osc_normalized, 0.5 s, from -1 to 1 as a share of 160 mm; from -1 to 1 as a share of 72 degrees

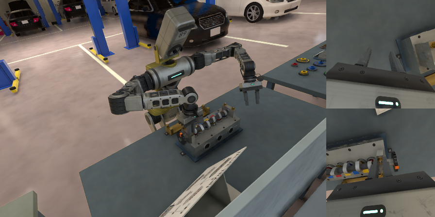R 409 -146 155, 0 0 -100, 4 -100 0, 12. L 428 295 126, 44 -25 -87, -50 -87 0, 50. Base. Camera 912 -536 758, -73 38 -57, 54 83 -14

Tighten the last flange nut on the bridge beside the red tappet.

[0.001, -0.008, -0.001, 0.002, -0.003, -0.800, 1.00, 0.000, 0.000, 0.000, 0.000, 0.000, 0.000, 0.09, 0.000, 0.000, 0.000]
